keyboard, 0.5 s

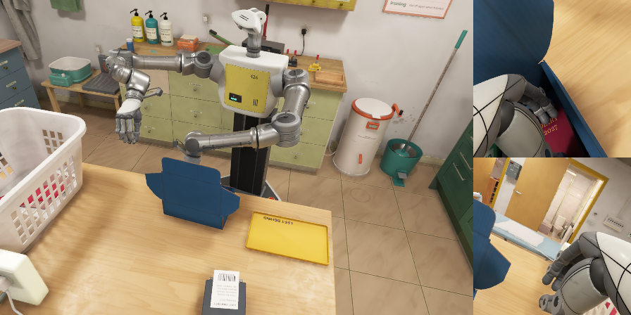R -334 670 913, 9 91 -41, -24 -38 -90, 14, tips 16 36 134, 25 65 135, 6 66 136, -11 66 131. L -153 889 863, 0 98 18, 27 -17 95, 50, tips 13 -17 134, 24 -84 135, 7 -83 135, -11 -85 131. Base. Camera 927, 4 63 78, 100 -7 0

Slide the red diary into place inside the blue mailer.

L> a1 r2 s3 z31 thumb -2 10 0 index 0 -17 -1 middle 0 -18 -1 ring 0 -10 0
